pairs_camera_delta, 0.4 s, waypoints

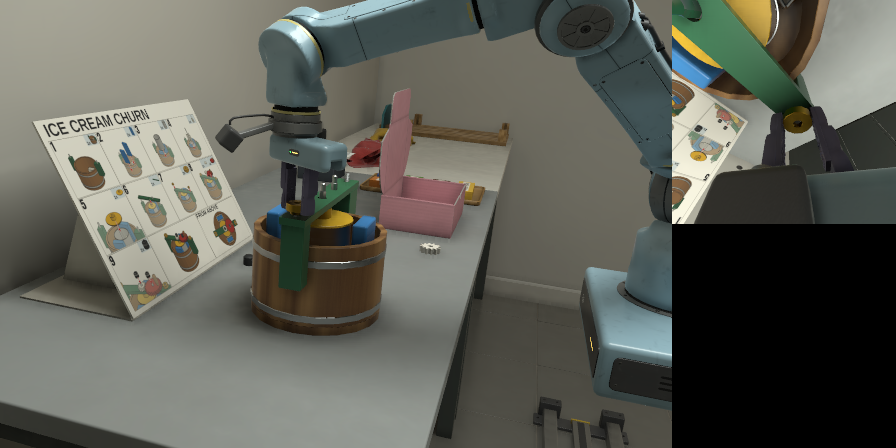R -59 -32 852, -7 96 28, 71 25 -66, 27. Base. Camera 407, 7 -96 -28

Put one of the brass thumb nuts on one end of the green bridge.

position x=+2 y=+0 z=+0 rotation rx=-0.7 ry=+9.1 rz=+2.7 grip=-10 | base forward=+0 left=+1 turn_left=+0.0
